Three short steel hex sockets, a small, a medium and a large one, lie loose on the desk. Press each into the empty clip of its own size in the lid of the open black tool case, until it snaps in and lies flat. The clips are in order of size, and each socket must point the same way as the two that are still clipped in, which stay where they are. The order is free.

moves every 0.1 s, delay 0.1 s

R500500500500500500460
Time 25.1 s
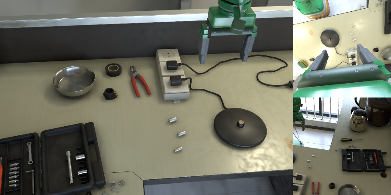C542 R548617409500600500400500491094e593518368

R499506499502503500460
R498515499504508500460
R496527498508514500460
R493537497512519500466
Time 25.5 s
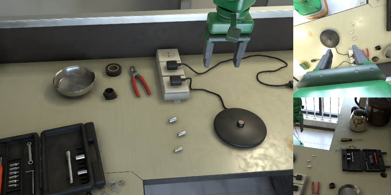C542 R547623409500600506400500503050e589520364

R493546497514523498500
R492551497515527497500
R491552496515528495500e448546467
R491553496515528494500e449551476
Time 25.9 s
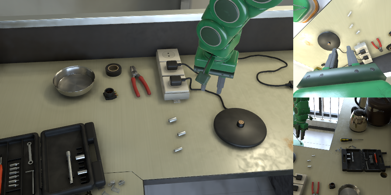C542 R543645407512596525409501540030e569536350

R492551496514526493500e452554483
R493547496512523492500e457556489
R492542497511521492500e465556496
R494541497510519492500e472554505
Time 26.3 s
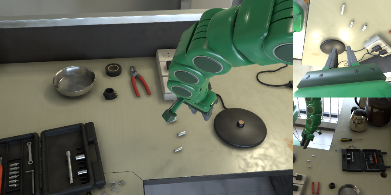C542 R540668406537586535431500573030e550561346

R495538498508515492500
R497532498506511493500
R499524499505507494500
R499515500503504496500
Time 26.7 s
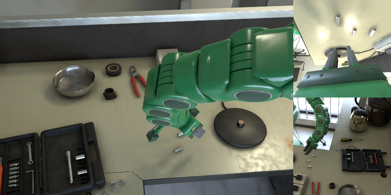C542 R539680405551579535443500582030e543579351

R500510501501502498500
R499504501501500499500
R500501500
hold
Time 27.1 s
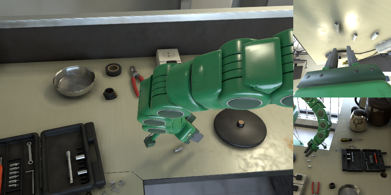C542 R539683405553577536444500583030e542583352

hold
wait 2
R497499497497501505497
R493499495493502510500
R487498493490503516500
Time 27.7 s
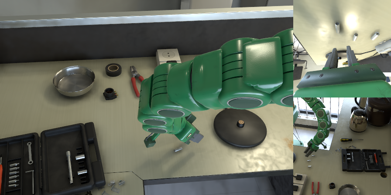C542 R537683404548582531445500584027e543579353

R484498490487504520500
R482497488486505523500
R481497488486505524500
R484497490488504521500
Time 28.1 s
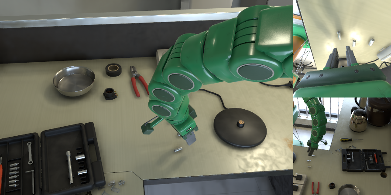C542 R531682400524596513450500587027e550565360

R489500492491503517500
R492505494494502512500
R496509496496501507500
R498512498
